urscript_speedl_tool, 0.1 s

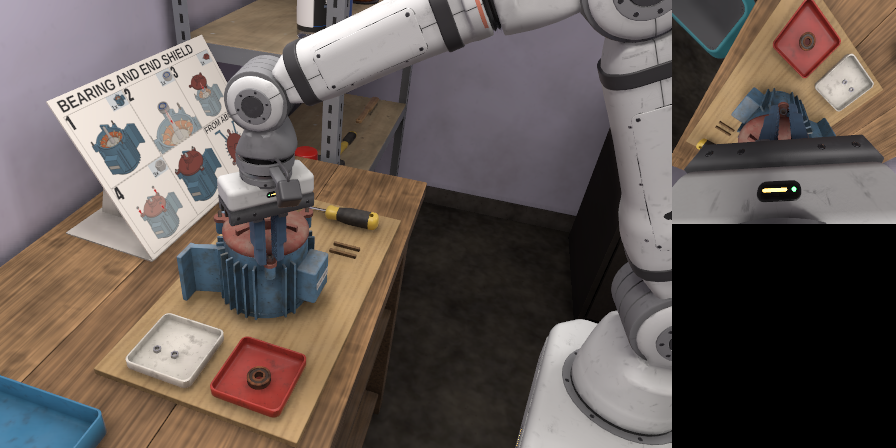R -67 449 566, 1 100 0, -88 1 -47, 14. Camera 602, 3 57 82, 100 -5 0

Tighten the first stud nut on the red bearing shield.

speedl(in_tool([0.001, -0.003, 0.001, 0.00, 0.00, 0.00]), a=5)
rq_move(255)
